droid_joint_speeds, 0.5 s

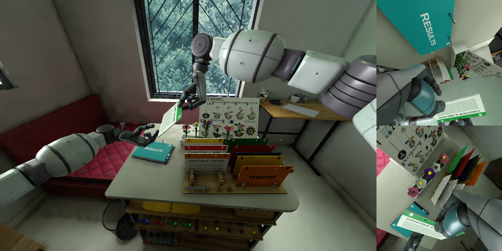R joints 133 27 -88 80 114 -93 150, 792 27 336, -6 76 -65, -17 -65 -74, 0, tips 21 49 153, 25 67 155, 9 56 79. L joints 86 51 -62 78 -22 73 -82, 785 177 207, 4 -83 56, 22 55 81, 7, tips 22 -39 153, 24 -77 155, 9 -54 92. Torso joints 381. Base. Head 0 32. Camera 244 0 573, 85 0 -53, 0 -100 0

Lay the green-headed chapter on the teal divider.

[-0.01, -0.01, 0.00, -0.03, 0.02, 0.01, 0.03, 1.00, 0.000, 0.000, 0.000, 0.000, 0.000, 0.000, 0.000, 0.000, 0.000, 0.00, -0.02, 0.01, -0.03, 0.00, 0.03, -0.03, 0.94, 0.000, 0.000, 0.000, 0.000, 0.000, 0.000, 0.000, 0.000, 0.000, 0.000, 0.000, 0.000, 0.000, 0.00, 0.00]
